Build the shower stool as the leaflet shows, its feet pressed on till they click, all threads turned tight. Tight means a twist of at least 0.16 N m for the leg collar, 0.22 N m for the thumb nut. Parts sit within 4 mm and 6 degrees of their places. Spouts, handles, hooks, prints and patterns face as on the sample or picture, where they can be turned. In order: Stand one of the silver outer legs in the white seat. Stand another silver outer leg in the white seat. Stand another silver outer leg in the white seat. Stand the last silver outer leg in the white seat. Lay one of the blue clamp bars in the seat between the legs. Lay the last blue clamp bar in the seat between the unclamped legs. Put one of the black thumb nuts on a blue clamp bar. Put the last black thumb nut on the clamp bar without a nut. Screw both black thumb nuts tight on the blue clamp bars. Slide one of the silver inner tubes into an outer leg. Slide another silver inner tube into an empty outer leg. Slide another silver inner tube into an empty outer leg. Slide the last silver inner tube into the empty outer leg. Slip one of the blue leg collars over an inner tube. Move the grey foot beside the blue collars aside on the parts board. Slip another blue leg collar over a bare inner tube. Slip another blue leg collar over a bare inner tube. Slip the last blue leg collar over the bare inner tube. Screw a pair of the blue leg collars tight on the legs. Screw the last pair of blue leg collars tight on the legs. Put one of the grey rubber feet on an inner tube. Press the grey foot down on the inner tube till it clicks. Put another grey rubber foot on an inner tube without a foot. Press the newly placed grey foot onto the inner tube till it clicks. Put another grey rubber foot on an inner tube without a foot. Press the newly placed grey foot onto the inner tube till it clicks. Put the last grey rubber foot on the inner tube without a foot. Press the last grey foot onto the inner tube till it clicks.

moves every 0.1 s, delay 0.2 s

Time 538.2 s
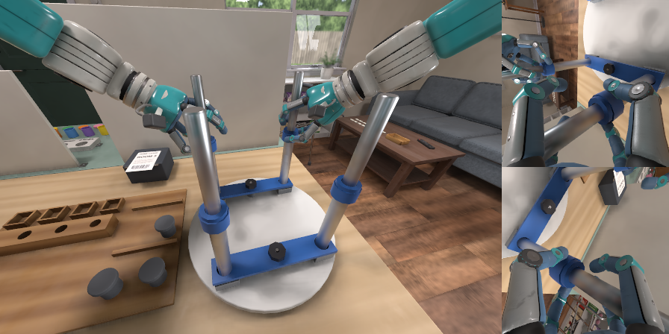C536 R523540347438566543502447585044t500461623i519500618m500518618r463500623e607458298 L479541333572566523477553418064t500539623i539500623m500462623r462500623e407455281 E492536

Rt500505500i506500501m500506501
hold
Ri502500500m500502500
hold
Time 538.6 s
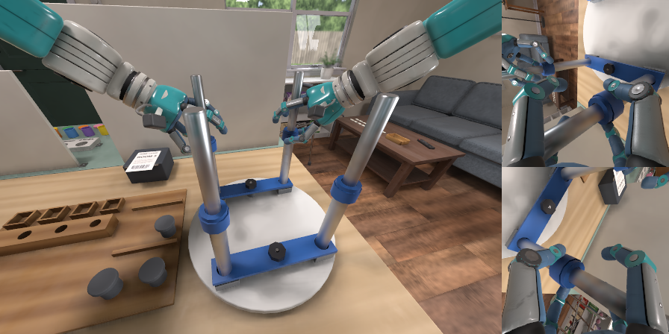C536 R523540347438566543502447585063t500460623i536500623m500536623r461500623e607458298 L479541333572566523477553418064t500539623i539500623m500462623r462500623e407455281 E492536

Rm500501500
Lr502500500
hold
hold
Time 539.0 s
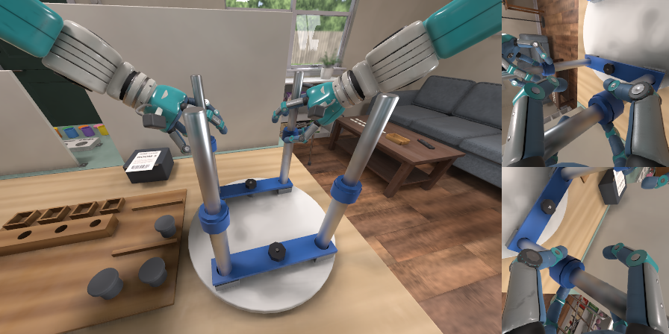C536 R523541347438566543502447585063t500461623i538500623m500538623r461500623e607458298 L479541333572566523477553418064t500539623i539500623m500462623r462500623e407455281 E492536

hold
Lr501500500
hold
hold
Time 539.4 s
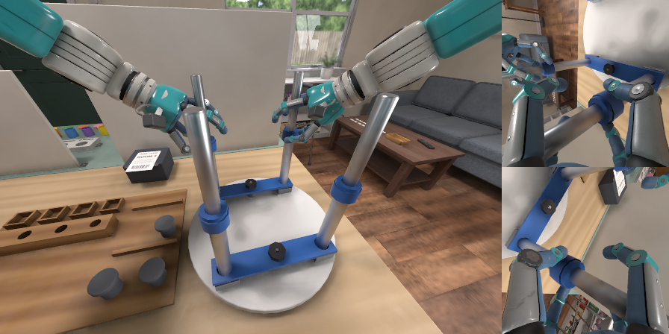C536 R523541347438566543502447585063t500461623i538500623m500538623r461500623e607458298 L479541333572566523477553418064t500539623i539500623m500462623r462500623e407455281 E492536

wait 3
R501498498 L500498498
R505493495 L495493497
R510487492 L488487495
R517480487 L479479492r501500499
R521474483 L474472490
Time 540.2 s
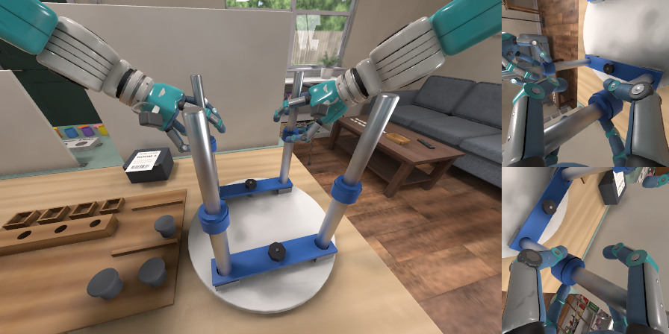C536 R525539346438566543502447585063t500461623i538500623m500538623r461500623e607458298 L478539332572566523477553418064t500539623i539500623m500462623r461500623e406454280 E492536

R518465485 L479463492r499500500
R513459490 L487456495
R507458495 L494451497
R502461497 L498451498500500501500
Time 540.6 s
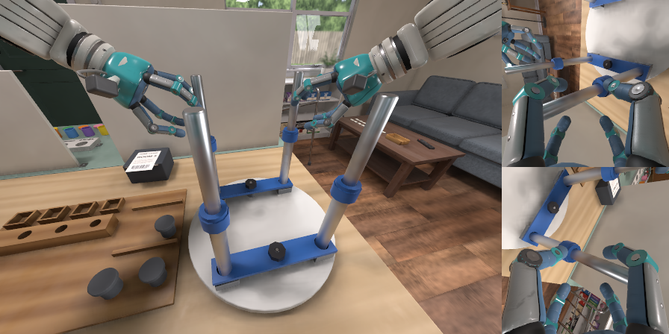C536 R532527341438566543502447585063t500461623i538500623m500538623r461500623e615448291 L469526330572565523478553418064t500539623i539500623m500462623r462500623e399444275 E492536

R500469499 L500454498
R500478499 L500458498
R500489499 L500467499
L500478500
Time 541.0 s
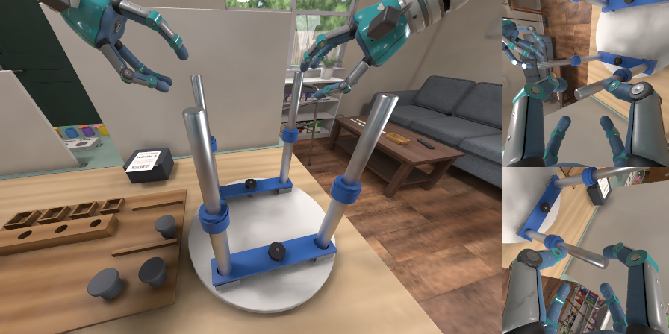C536 R534512340438566543502447585063t500461623i538500623m500538623r461500623e614432285 L468506329572566523478553418064t500539623i539500623m500462623r461500623e401428268 E492536

R500499500 L501488500
hold
hold
hold
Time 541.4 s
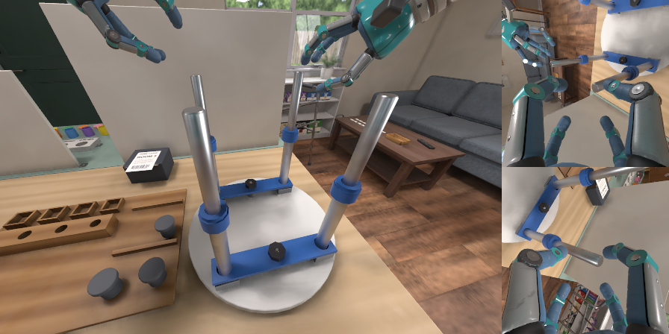C536 R534511340438566543502447585063t500461623i538500623m500538623r461500623e613430284 L468498329572566523478553418064t500539623i539500623m500462623r461500623e403421264 E492536

hold
L500499499
hold
L500500499
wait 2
L500498499
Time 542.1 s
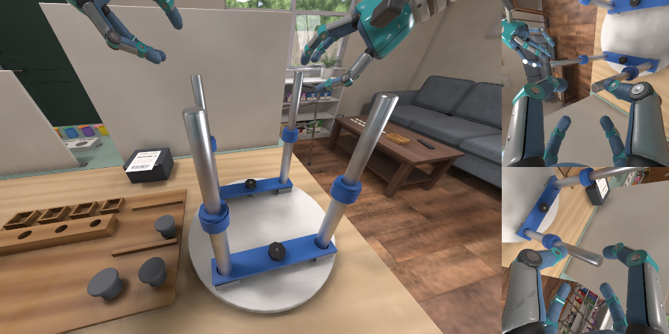C536 R534511340438566543502447585063t500461623i538500623m500538623r461500623e613430284 L468499329572566523478553418064t500539623i539500623m500462623r461500623e403421264 E492536

B500500499
B498500492
B495500479
L501498498500501500500 B492500464
R502497497 B489499452
R502498498 L502498499 B486497442
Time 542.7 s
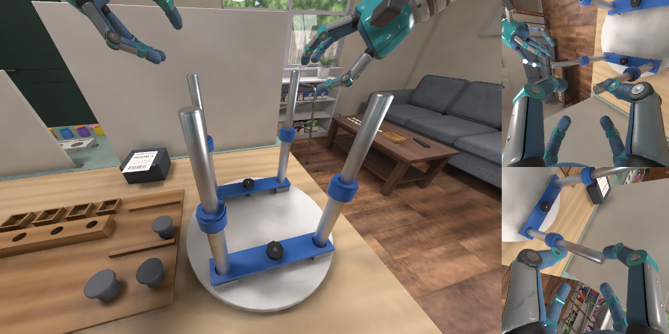C536 R534511340438566543502447585063t500461623i538500623m500538623r461500623e613430283 L468499329572566523478553418064t500539623i539500623m500462623r461500623e403421263 E492536

B485496431
B484495422
R501499500 L501499500 B484493417
B484491415
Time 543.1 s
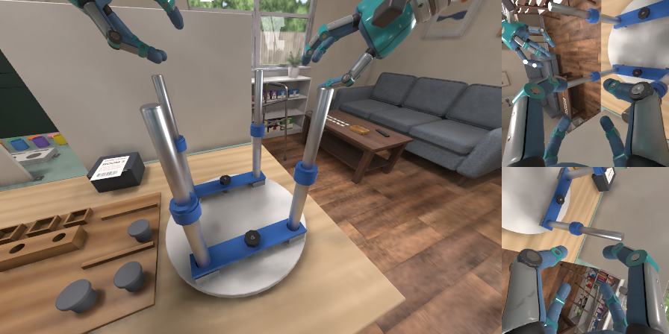C536 R534511340438566543502447585063t500461623i538500623m500538623r461500623e613430284 L468499330572566523477553418064t500539623i539500623m500462623r461500623e403422265 E492536

L500499500 B485489416
R500499500 B487488421
B491486428
B495484442
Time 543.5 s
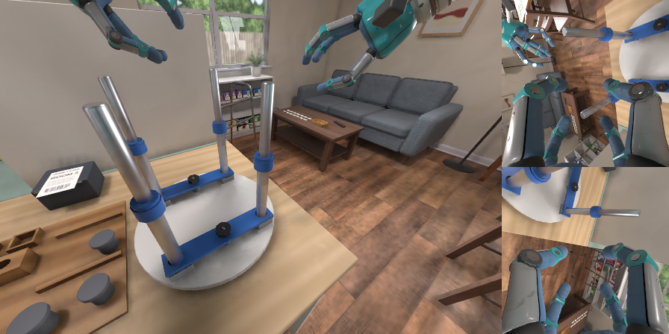C536 R534511340438566543502447585063t500461623i538500623m500538623r461500623e613430284 L468499330572566523477553418064t500539623i539500623m500462623r461500623e403422265 E492536

B499483464
R498500501 L498500500
hold
hold
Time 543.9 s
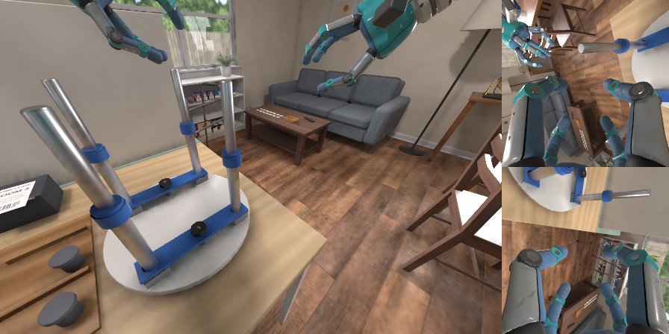C536 R534511340438566543502447585063t500461623i538500623m500538623r461500623e613430284 L468499330572566523477553418064t500539623i539500623m500462623r461500623e403422265 E492536

R500497498 L500497497
hold
hold
B500500500
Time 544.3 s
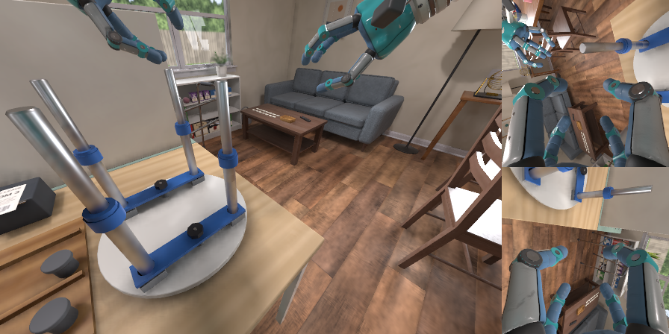C536 R534511340438566543502447585063t500461623i538500623m500538623r461500623e613430284 L468499329572566523477553418064t500539623i539500623m500462623r461500623e403422264 E492536

E509500
E533500
E567500
E599500
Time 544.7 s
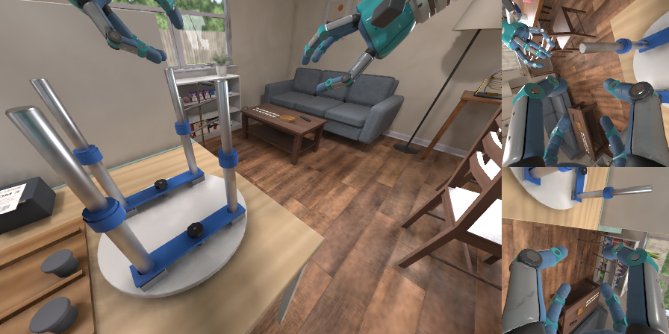C536 R534511340438566543503447585063t500461623i538500623m500538623r461500623e613430283 L469499330572566522477553419064t500539623i539500623m500462623r461500623e403421265 E492536

E620500
E625500
E613500
E586500
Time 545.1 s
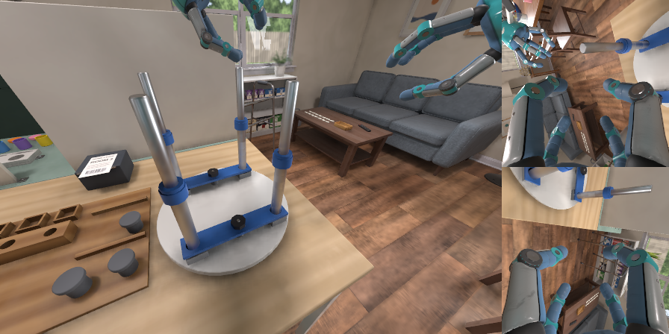C536 R571511322457566562532447579063t500461623i538500623m500538623r461500623e626430241 L506499335575566496450553432064t500539623i539500623m500462623r461500623e422421296 E513536

E551500
hold
hold
hold
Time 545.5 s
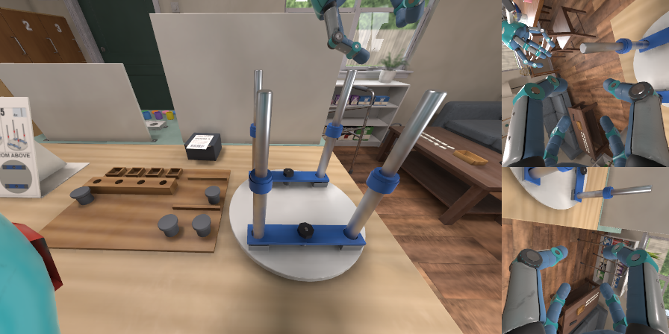C536 R603511286485566574560447559063t500461623i538500623m500538623r461500623e621430190 L549499324567566466427553458064t500539623i539500623m500462623r461500623e456421323 E536536

hold
hold
hold
hold
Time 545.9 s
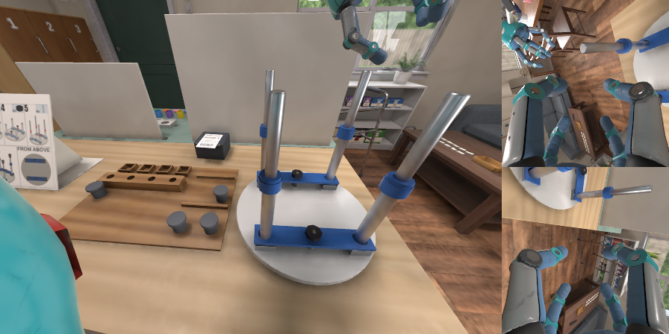C536 R605511283488566574562447558063t500461623i538500623m500538623r461500623e620430187 L551499323566566464425553460064t500539623i539500623m500462623r461500623e459421324 E538536

hold
Re502504498
hold
Re504506496
